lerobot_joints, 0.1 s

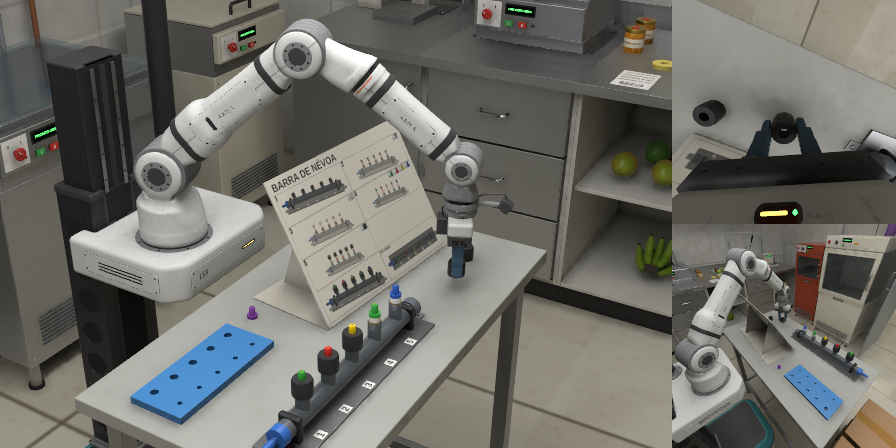R joints -18 43 86 0 51 -8, 639 190 46, -1 0 -100, 44 -90 0, 34. Torso joints 495. Camera 1303 -1326 987, -47 75 -46, 85 53 -1
{"j1.pos": -18.1, "j2.pos": 42.8, "j3.pos": 86.3, "j4.pos": 0.2, "j5.pos": 51.3, "j6.pos": -8.0, "grip.pos": 31, "t1.pos": 494.9}

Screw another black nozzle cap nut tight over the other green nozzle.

{"j1.pos": -17.6, "j2.pos": 38.7, "j3.pos": 84.6, "j4.pos": 0.1, "j5.pos": 57.1, "j6.pos": -25.4, "grip.pos": 22, "t1.pos": 494.9}
